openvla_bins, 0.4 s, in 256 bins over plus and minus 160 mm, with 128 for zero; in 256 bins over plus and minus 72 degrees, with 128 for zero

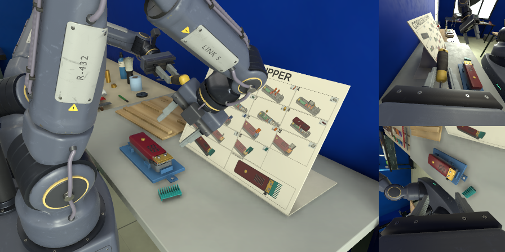R -35 7 678, -60 49 64, 66 75 4, 66. L -55 -157 977, 55 64 -54, -82 28 -50, 27. Base. Camera 469, -3 -90 -44

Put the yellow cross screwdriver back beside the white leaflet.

125 146 128 119 118 104 153 169 120 180 132 126 131 27 128 128 128
